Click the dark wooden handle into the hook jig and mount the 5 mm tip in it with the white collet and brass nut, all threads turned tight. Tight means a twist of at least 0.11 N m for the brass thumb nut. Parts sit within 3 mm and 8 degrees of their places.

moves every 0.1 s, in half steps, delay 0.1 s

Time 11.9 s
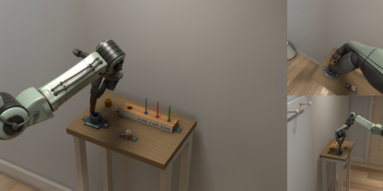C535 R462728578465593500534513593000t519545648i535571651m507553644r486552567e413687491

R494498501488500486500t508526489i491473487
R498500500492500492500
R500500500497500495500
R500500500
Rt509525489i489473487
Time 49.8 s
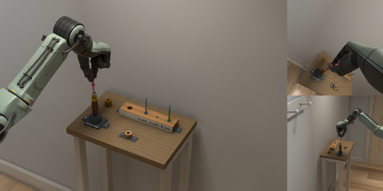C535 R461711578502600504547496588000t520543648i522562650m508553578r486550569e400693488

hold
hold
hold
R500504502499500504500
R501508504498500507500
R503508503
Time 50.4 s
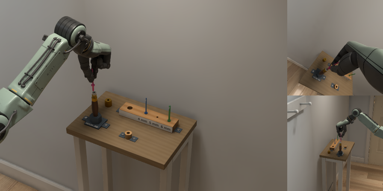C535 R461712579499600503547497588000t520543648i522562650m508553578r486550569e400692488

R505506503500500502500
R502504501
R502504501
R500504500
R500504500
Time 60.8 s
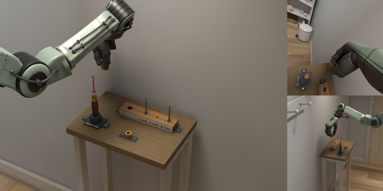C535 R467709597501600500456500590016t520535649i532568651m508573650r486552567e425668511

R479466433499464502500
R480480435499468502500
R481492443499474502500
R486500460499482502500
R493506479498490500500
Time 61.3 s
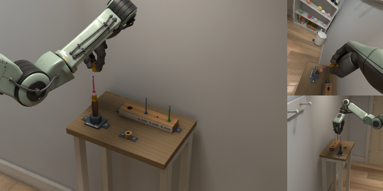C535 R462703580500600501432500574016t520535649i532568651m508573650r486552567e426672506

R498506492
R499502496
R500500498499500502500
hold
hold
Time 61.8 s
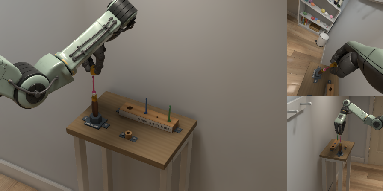C535 R461704578499600500430500571016t520535649i532568651m508573650r486552567e426672505

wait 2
R494502500
R489506499
R492512500
R498516500500498498500
R500522500500486500500
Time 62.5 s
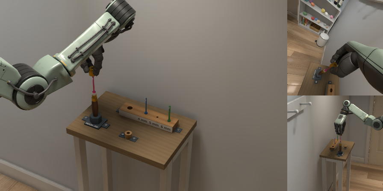C535 R460705578500600500430500571016t520535649i532568651m508573650r486552567e425674504

R500528498500474500500
R500528500500468500500
R502524500500468500500
R501522498500468500500
R500522498500468500500
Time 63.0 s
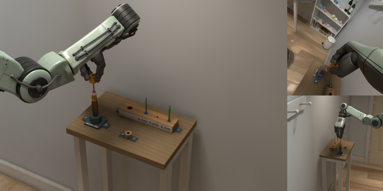C535 R460712578500600500415500553016t520535649i532568651m508573650r486552567e427669508

R500522500500468500500
R500520500500468500500
R500520500500468498500
R500520500500470498500
R502516500500474500500
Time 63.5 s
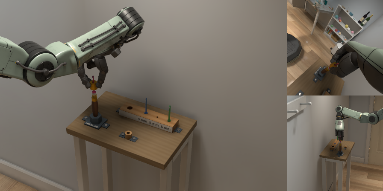C535 R460719578500600500403500524016t520535649i532568651m508573650r486552567e431661515

R502512500500478500500
R500510500500480500500
R500512500500480500500
R500512500500484498500
R500510500500488498500
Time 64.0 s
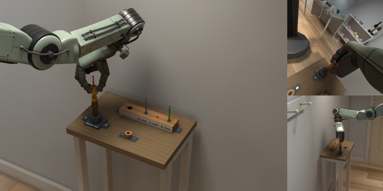C535 R460723578500600500400500502016t520535649i532568651m508573650r486552567e433652521

R500510500500494500500
R500508500500502500500
R500506500500518500500
R500502500500534500500
R500500498500536500500
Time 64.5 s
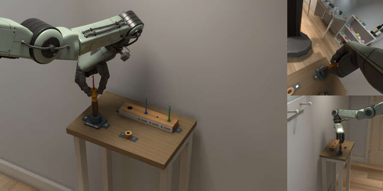C535 R460725578500600500400500502016t520535649i532568651m508573650r486552567e434651521

R500500500500530500500
R498500500500528500500
R498500500502526500500t504515496
R498500500502526500500t504512497i498492497m499495498
R498500500500528500500
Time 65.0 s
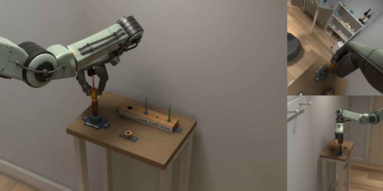C535 R460725578500600500405500531016t520535649i532568651m508573650r486552567e430663513

R498500500500540500500
R498500500500558500500t503514496
R498500500500570500500t502515496i497491497m500495498
R500500498502576500500t503516496m500494498
R500500500502578500500t503517495i497490496
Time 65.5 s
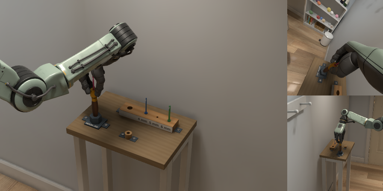C535 R460725578500600499430501571016t520535649i531568650m507573650r486552567e422676502

R500500502500576500500
R500500502500562500500m500493497
R500500502501542498500
R500500502501530498500
R500500502500526498500
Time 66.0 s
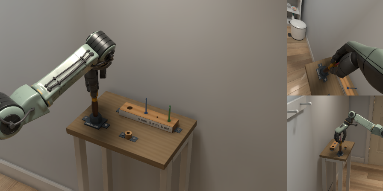C535 R460726579500600500484500599016t520535649i531568650m508573650r486552567e410688492

R500500502500524498500
R500500502500524500500
R500500502500536500500
R501500504500554498500
R501500504500564498500
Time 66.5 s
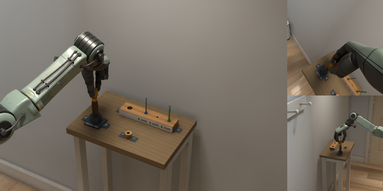C535 R460726579500600500518500598016t520535649i531568650m508572649r486552567e402692488

R500500502500566500500
R500500502500564500500
R500500502500564498500
R500500502500564498500
R500500502500566498500
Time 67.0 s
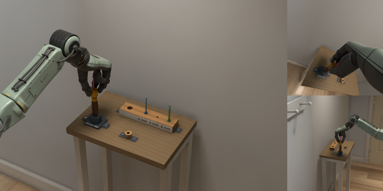C535 R460726579500600500573500569016t520535649i531568650m508572649r486552567e395694488

R502500501500568498500
R502500501500570500500
R502500501498572500500
R502500501498574500500
R502500501498576500500t502517496m500495498
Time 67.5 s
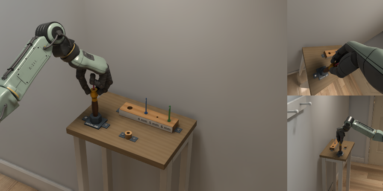C535 R461726579500600501599500515016t520535649i531568650m508572649r486552567e394691496

R502500501498578500500
R502500501498578500500
R502500500498574500500
R502500500498562500500
R502500500498544500500
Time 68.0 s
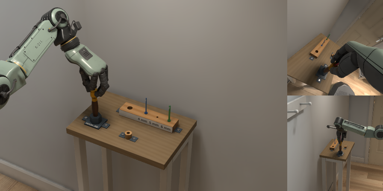C535 R461726579501600501580500440016t518535649i530567650m508573650r486552567e400678516

R502500500498522500500
Rt505517495i499491497m500493497
R500500500499502502500
hold
R502500501
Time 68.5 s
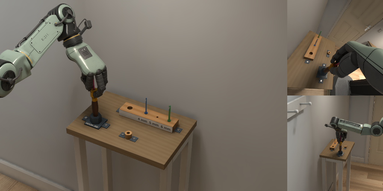C535 R461726579501600500570500429016t519535649i532567650m508573650r486552567e401675519

hold
Rt503511497i498494498m500496498
Rt501503500i500499500m500499500
R500500502t500499500i500501500m500501500
R496500501
R494500500499492502500i500501500m500501500
R494500500498474500500t500499500i500501500m500501500
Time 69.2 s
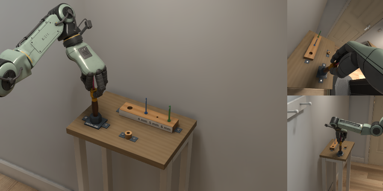C535 R461726579500600500570500429019t518534649i532569651m508575650r486552567e401675519

R496500499500456500500t500496500i500503500m500503500
R498500499500438502500t501494500i500510499m500507499r500498505
R500500498500428500500t501497500i500514499m500507499r500499506
R500500498500424500500t501500500i498510499m500503500r500499507
R500502498500424500500t500502500i499502500r500499507
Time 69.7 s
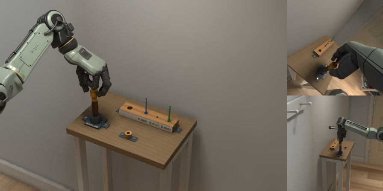C535 R460726579500600499597500475034t519529649i532582650m508582649r486550572e396685508

R500502498502424500500t500502500
R500500498502426500500i500497500r500499504
R500500498502430500500
R500502500500432502500
R502502500500434502500r500500501
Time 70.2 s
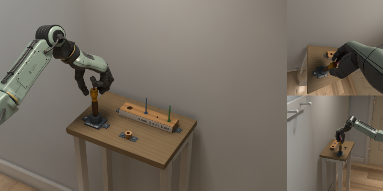C535 R460726578501600499590500544031t519531649i531581650m508581650r486549579e393693491

R502500500502436501500
R501500498502436501500
R501502498500436502500
R502502500500436502500
R500500500500436502500
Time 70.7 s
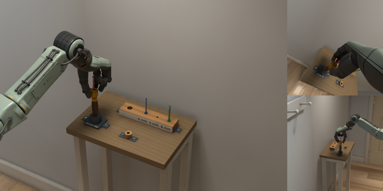C535 R460726578501600499546500589031t519531649i531581650m508581650r486549580e397694486

R500500500500434502500
R502500500500430502500
R502500500500428502500
R502500500500426502500
R502500500498424500500
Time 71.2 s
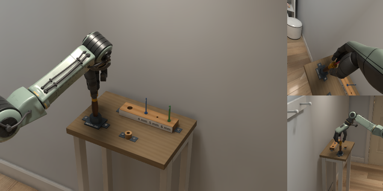C535 R460726578501600500481500598031t519531649i531581650m508581650r486549580e409689491

R502500501498424500500
R500498502499424502500
R500498500499424502500
R500498500498428500500
R500498500500434500500
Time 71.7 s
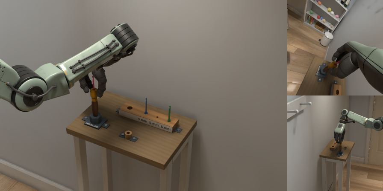C535 R461726578500600500420500560031t519531649i531581650m508581650r486549580e424674504

R500498500500442500500
R500498500498446500500
R500498500498452500500
R500500502500460500500
R500500502500466500500
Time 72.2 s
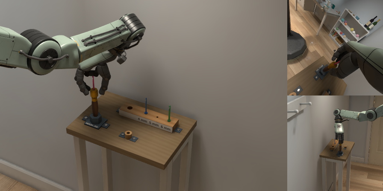C535 R461726578500600500401500511031t519531649i531581650m508581650r486549580e433655518

R500498500500476498500
hold
hold
hold
R500500500499500502500t500504500i500497500m501497500
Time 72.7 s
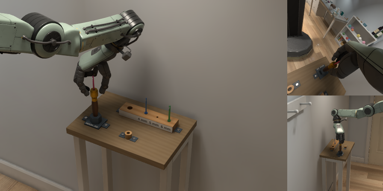C535 R461726578501600500400501497031t519531649i531581650m508581650r486549580e435646524

Rt500505500i500495500m501495500
Rt500505500m500495500
Rt500505500i500495500m500495500
Rt500505500i500495500m500495500
R500500500500502500500t500499500i500499500m500495500
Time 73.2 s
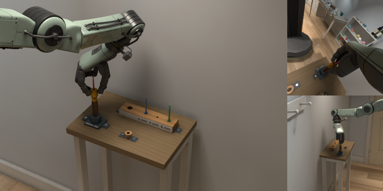C535 R461725578499600500400499497019t519537649i531575650m508575650r486549580e436643525

R500500500500512500500t501506498i499498499m500498499r500500499
R500500500500524500500t501513496i499495498m499496497r500500496
R500500500500528500500t502519494i498492497m499494496
R500500500500534500500t502517495r500500496
R500500500502544500500m500493498r500500497
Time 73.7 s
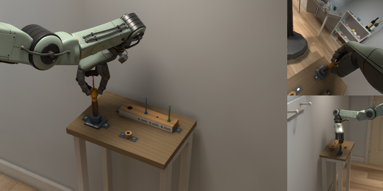C535 R461726578499600499401500515017t519538648i531574650m508574649r486549576e434653520

R500498500502550500500r500500497
R500500500500554500500r500501497
R500500500500560500500r500501497
R500500500500568498500
R498500500500574498500t501516495i499492498r500501497
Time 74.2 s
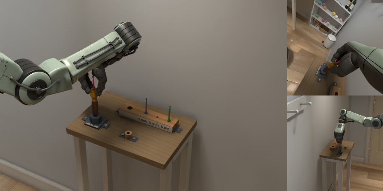C535 R461726578500600499422500563017t520538648i531574650m508574650r486550571e426671506

R498500499500576500500
R500500500502576500500
R500500500502576500500r500501498
R498500500500574498500
R498500500500572498500
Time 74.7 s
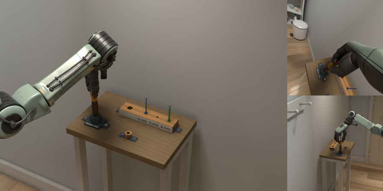C535 R460726578500600500492500600017t519538648i531574650m508574650r486551568e408689491

R500500500500570500500
R500500500500568500500
R498500500500566498500
R500500500500564498500
R500500502498564500500
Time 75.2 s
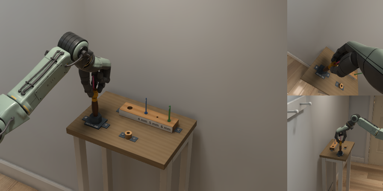C535 R460726578500600500549500587016t519538648i531574650m508574650r486551567e398694486

R500500500498564500500
R500500500500566498500
R500500500500566498500
R500500500498566500500
R500500502498568500500
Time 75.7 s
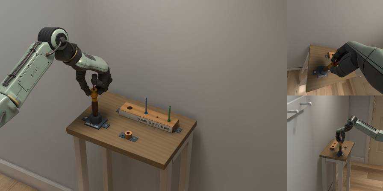C535 R460726578500600500591500541016t519538648i531574650m508574650r486551567e393694490

R500500502498572500500
R500500500500576500500
R500500500500578500500
R500500502498576500500
R502500501498576500500
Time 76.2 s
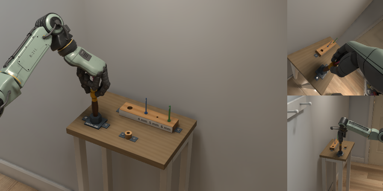C535 R460726579500600501596500471016t519538648i531574650m508574650r486551567e395687504

R502500500498568500500
R500500500498554500500
R502500500500534500500
hold
hold
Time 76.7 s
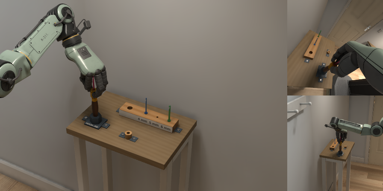C535 R460726579500600500570500428016t519538648i531574650m508574650r486551567e401675519

Rt502514496i499493498m500494497
Rt501506499i499497499m500497499
Rt500499500i500501500m500500501
R500500498500496500500m500501500
R498500500500480500500i500501500m500501500
R498500500500460502500t500500499i500501500m500502500
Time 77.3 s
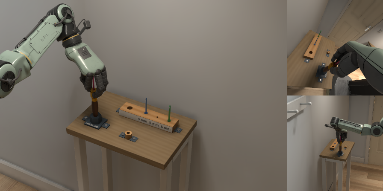C535 R460726579500600500575500434020t519536649i531575650m508575650r486551567e400677517

R500500498500442502500t500499500i500502500m500502500
R500500498500428500500t500495500i500505500m500506500r500499502
R500500500500424500500t500495500m500506499r500498506
R500500500502424500500m500504500r500497508
R500500500502424500500t500499500m500501500r500498508
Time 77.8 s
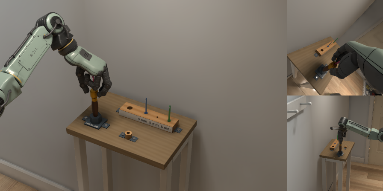C535 R460726579499600499599501487030t519532648i531580650m508581649r486550571e395687505

R500502498502426500500r500499506
R500502498502430500500r500500504
R500500498502432500500
R500500500502434501500
R500500500500434502500
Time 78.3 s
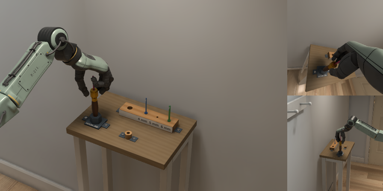C535 R460726578500600499585500553031t519531648i531581650m508581650r486548579e393694490

R502500500500436502500
R502502500500436502500
R500502500502436501500
R500500500502434501500
R502500500500434502500
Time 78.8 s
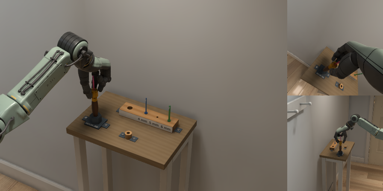C535 R460726578500600500537500593031t519531648i531581650m508581650r486548579e398694486

R502500500499432502500
R502500500499428502500
R502500500500426502500
R500500500500424502500
R500498500499424502500
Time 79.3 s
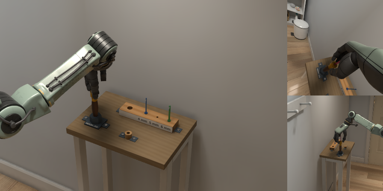C535 R460726578501600500469500595031t519531648i531581650m508581650r486548579e411687492

R502498501499424502500
R500500502499424502500
R500500500500428500500
R500498500500434500500
R500496500498440500500
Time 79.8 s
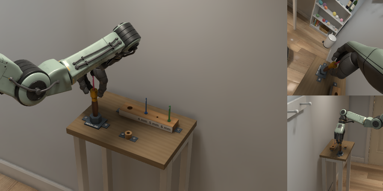C535 R461726578500600500414500551031t519531648i531581650m508581650r486548579e426671506

R500498500498444500500
R500500500500450500500
R500498502500460500500
R500498502500468500500
R500498500500474500500
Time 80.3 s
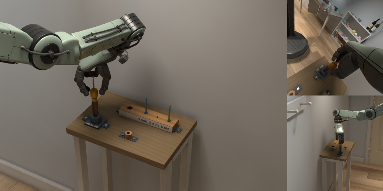C535 R461726578500600500400500506031t519531648i531581650m508581650r486548579e434653520

R500498498500484500500
R500500500
hold
hold
R500498500t500502500i500498500m500498500
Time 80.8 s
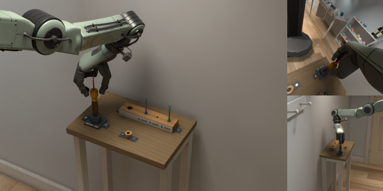C535 R461726578500600500400500496031t519531648i531581650m508581650r486548579e436644524

R500498502t500504500i500495500m500495500
R500498502500502498500t500504500
Rt500504500i499495500m500495500
Rt500504500i499494500m500495500
R500500500500502500500i500499500m500495500
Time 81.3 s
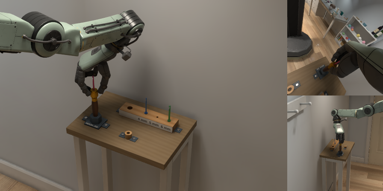C535 R461726579500600500400500497020t519536649i531575650m508575650r486548579e435646524

R500500500500512500500t501500500i500498500m500499500
R500502500500524500500t501506498i499496498m500498498r500500499
R500502500500530500500t501512496i499492497m500495497r500500497
R500500498500538500500t502516495i498491497m500493497r500500496
R500500498500546500500
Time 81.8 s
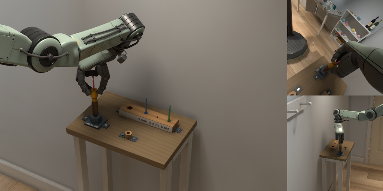C535 R461726579500600499401501516017t519537648i531574650m508573649r486548577e433654519

R500500500500550500500t502512497i499493498m500495498r500500497
R500500498500556500500t502511497r500500497
R500500498502564500500t502513497i499492498r500501497
R500500498502568500500t502515496m500494498r500501497
R500500498500572500500r500501497
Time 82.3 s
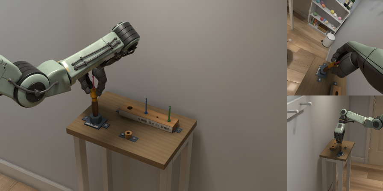C535 R461726578500600499425501566017t519538648i531574650m508573649r486549572e425672506

R500500500500576500500i498491497r500501497
R498500499500578500500m499493497r500501497
R498500499500576498500
R498500500500574498500r500502498
R500500500501572498500
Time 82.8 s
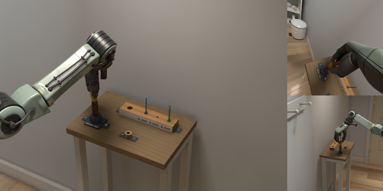C535 R460726578499600499488501599017t519538648i531574650m508573649r486550568e411687492

R500500500501570498500
R498500500500568498500
R498500500500566498500
R500500500500564498500
R500500500498564499500
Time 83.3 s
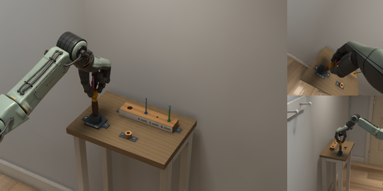C535 R460726578500600500552500586016t519538648i531574650m508573649r486552567e398694486

R498500500498564499500
R498500500500566500500
R500500500500566500500
R500500500498566499500
R498500500498570499500
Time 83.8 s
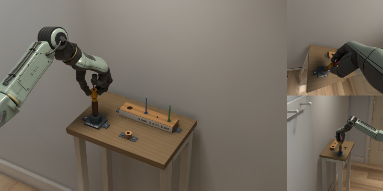C535 R460726578500600500595500532016t519538648i531574650m508573649r486552567e393693492

R498500500500572500500
R500500500500574500500
R500500500498576500500
R500500502498578500500
R500500502498576500500
